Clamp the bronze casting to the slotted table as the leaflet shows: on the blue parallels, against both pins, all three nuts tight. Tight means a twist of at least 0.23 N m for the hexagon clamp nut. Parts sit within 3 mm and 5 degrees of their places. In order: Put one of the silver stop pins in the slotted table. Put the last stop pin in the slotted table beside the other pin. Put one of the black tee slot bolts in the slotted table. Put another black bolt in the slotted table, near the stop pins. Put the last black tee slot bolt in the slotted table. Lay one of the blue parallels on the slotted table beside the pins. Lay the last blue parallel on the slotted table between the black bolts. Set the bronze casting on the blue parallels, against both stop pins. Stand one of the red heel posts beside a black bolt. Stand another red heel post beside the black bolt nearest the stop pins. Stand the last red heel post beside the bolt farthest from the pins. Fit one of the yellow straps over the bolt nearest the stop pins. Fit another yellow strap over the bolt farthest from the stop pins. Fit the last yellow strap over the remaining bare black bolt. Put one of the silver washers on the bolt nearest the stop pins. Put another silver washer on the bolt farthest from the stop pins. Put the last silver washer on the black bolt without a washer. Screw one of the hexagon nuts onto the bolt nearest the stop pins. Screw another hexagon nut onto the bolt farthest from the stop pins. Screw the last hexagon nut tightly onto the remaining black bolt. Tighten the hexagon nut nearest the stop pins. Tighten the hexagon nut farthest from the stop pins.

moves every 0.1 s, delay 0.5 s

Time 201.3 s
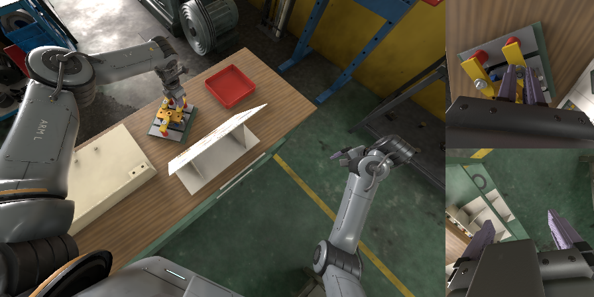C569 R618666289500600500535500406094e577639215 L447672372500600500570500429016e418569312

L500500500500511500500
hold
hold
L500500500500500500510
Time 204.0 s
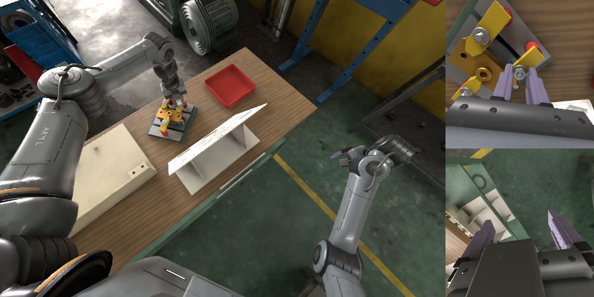C569 R618666289500600500535500406094e577638215 L447672372500600500589500546025e416579311

L501499500500444500500
L500500500500443500500e501501501
L499501500500443500500
L500500500500443500500e500499499
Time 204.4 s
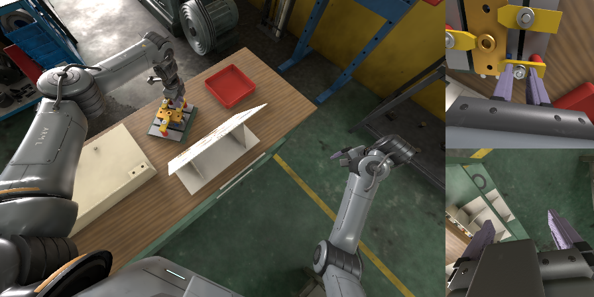C569 R618666289500600500535500406094e578638215 L447672372500600500522500598025e415579311

L499500499500443500500e500497501
L501499501500444500500
L500500500500456499500e499503500
L500500499500479499500
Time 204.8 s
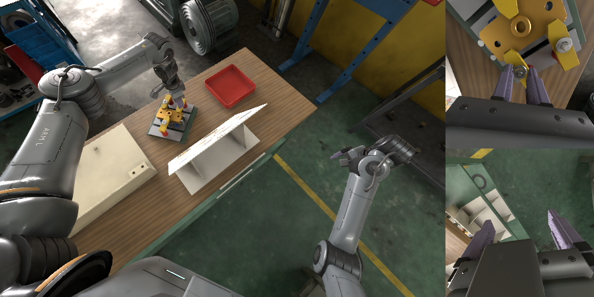C569 R618666289500600500535500406094e577639215 L447672372500600500439500580025e416579311

L500500500500495500500
hold
L500500500
L499500500500500500475
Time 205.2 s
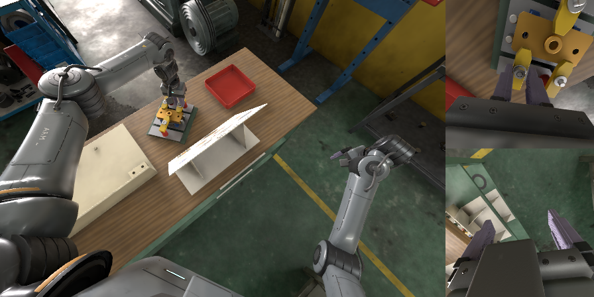C569 R618666289500600500535500406094e577639215 L447672372500600500400500505025e416580311

hold
hold
hold
hold
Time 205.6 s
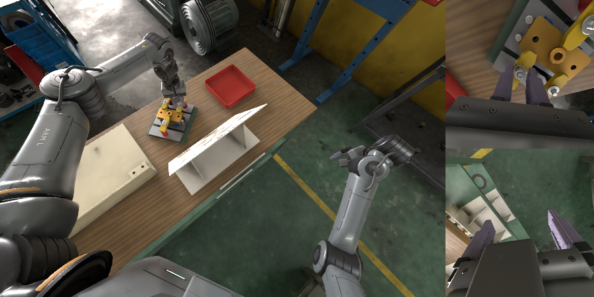C569 R618666289500600500535500406094e577639215 L447673372500600500401500486025e416580311

hold
L500500500500513500500
L501500500500537500500
L501500500500552500500
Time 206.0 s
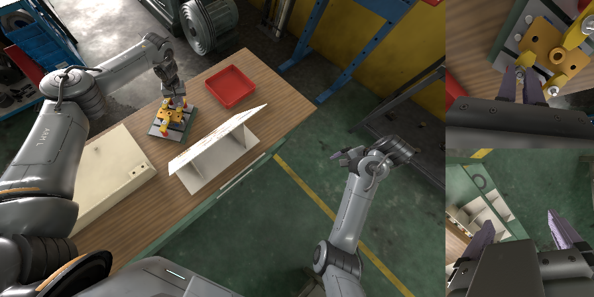C569 R618666289500600500535500406094e577639215 L447673372500600500401500486016e416580311

L501500500500556500500
L500500500500557500500e502488503
L500500500500557500500
L500500500500556500500
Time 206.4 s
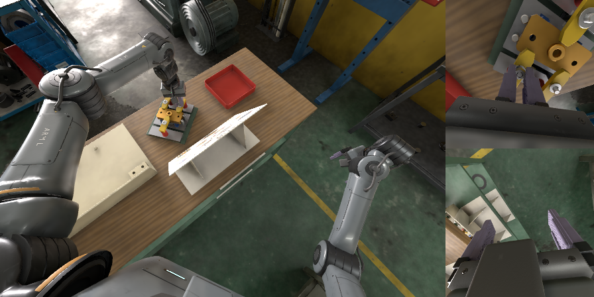C569 R618666289500600500535500406094e577639215 L447673372500600500400500502016e416580311

L500500500500557500500
L500500499500557500500
L500500499500557500500e503487501
L500500500500557500500
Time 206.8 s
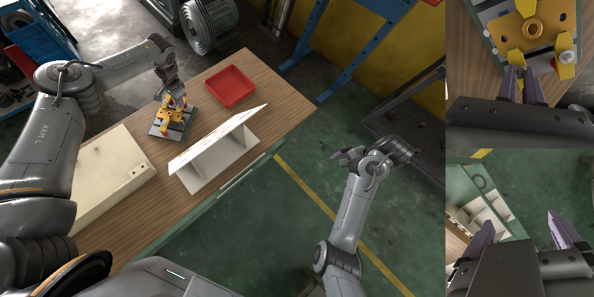C569 R618666289500600500535500406094e577639215 L447672372500600500437500578016e416576311

L500500500500556500500e501498500
L500500500500556500500
L500500500500557500500e501499500
L500500500500557500500e500502499
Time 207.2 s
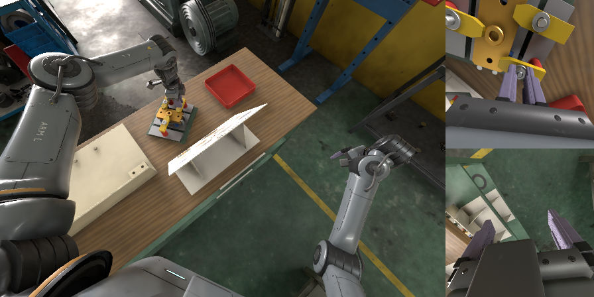C569 R618666289500600500535500406094e577638215 L447672372500600500519500598016e417572312

L500500500500556500500e499504500
L500500500500557500500
L500500500500557500500e499500500
Re500500500 L500500500500557500500
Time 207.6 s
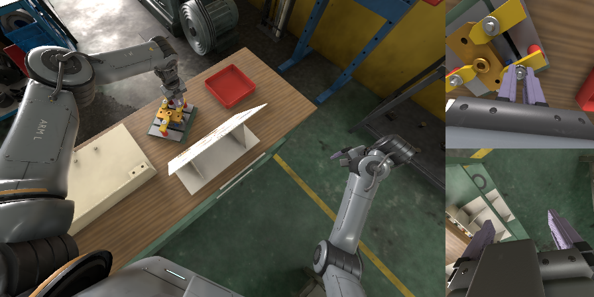C569 R618666289500600500535500406094e578638215 L447672372500600500581500559016e418568312

L499500500500557500500e499501500
L500501500500557500500e498505499
Re499499500 L500500500500557500500
L500500500500557499500e500498501
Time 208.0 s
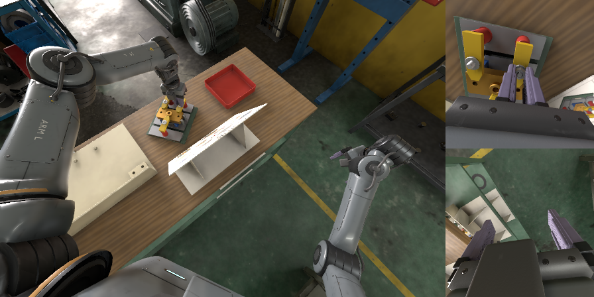C569 R618666289500600500535500406094e577638215 L447672372500600500594500465016e418569312

L500500501500557500500
L500500500500543500500
L500500500500521500500
hold
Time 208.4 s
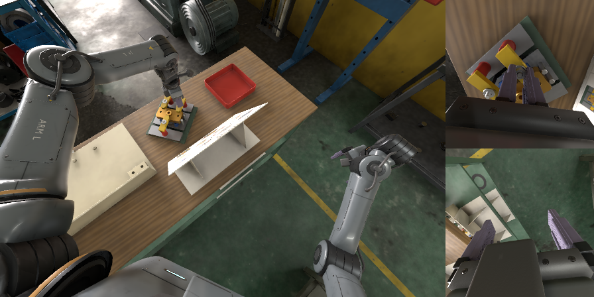C569 R622667291500600500535500406094e582641217 L451674374500600500533500406016e422570314

hold
L500500500500500500510
L500500500500500500509
hold
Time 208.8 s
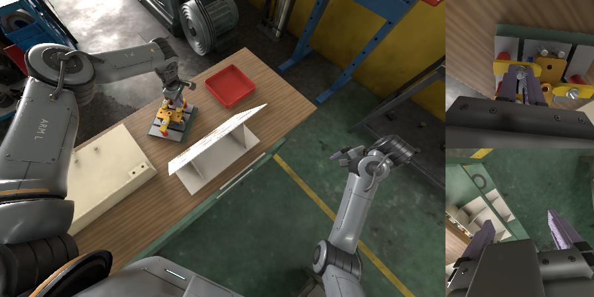C569 R618666289500600500535500406094e577639215 L447673372500600500463500407016e419567312

hold
L500500500500496500500
L500500500500475500500
L500500500500454500500
L499500500500445500500
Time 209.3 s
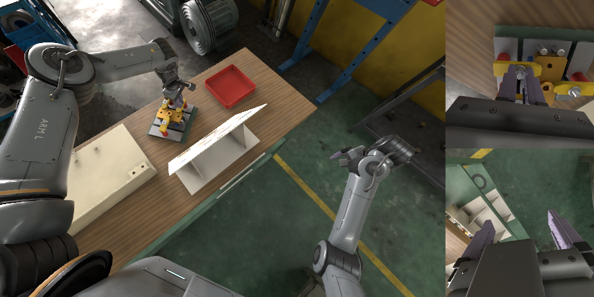C569 R618666289500600500535500406094e577639215 L447673372500600500462500408020e419567312

L500500500500443500500
L500500500500443500500
L500500500500443500500
L500500500500443500500
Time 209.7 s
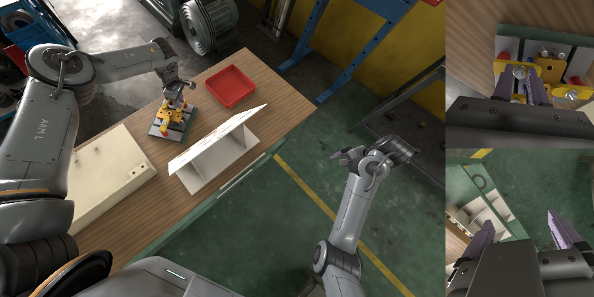C569 R618666289500600500535500406094e577639215 L447673372500600500469500405025e418568312

L500500500500444500500
L500500500500444500500
L500501500500443500500
L500501499500443500500
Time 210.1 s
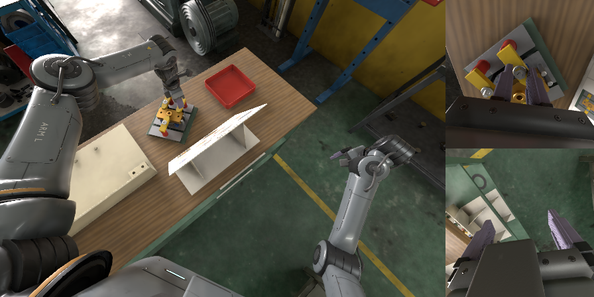C569 R618666289500600500535500406094e577639215 L447673372500600500559500419025e417573312

L500500499500443500500e499501500
L500500500500443500500
L500499501500444500500e501499500
L500500500500443500500e501497501
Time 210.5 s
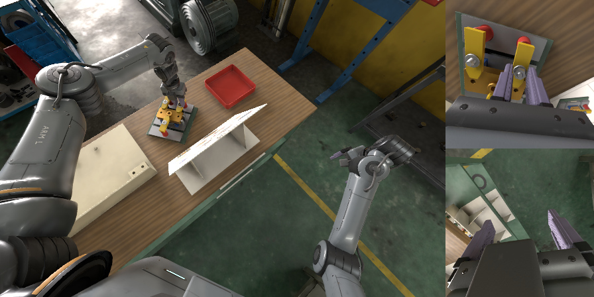C569 R618666289500600500535500406094e577639215 L447673372500600500600500493025e416578311

L500500500500443500500
L500500500500443500500e501501501
L500500500500443500500e501498501
L501499500500443500500
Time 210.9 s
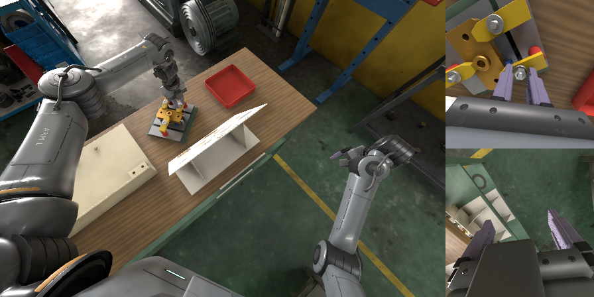C569 R618666289500600500535500406094e577639215 L447673372500600500569500572025e415580311

L500500500500443499500e499500500
L499501500500444500500e500497499
L499500500500444500500
L500500500500443500500e500500500
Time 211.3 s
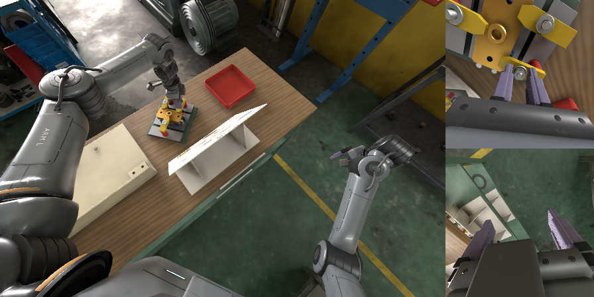C569 R618666289500600500535500406094e577639215 L447673372500600500500500600025e416580311

L500500500500447500500
L501499500500467500500
hold
hold
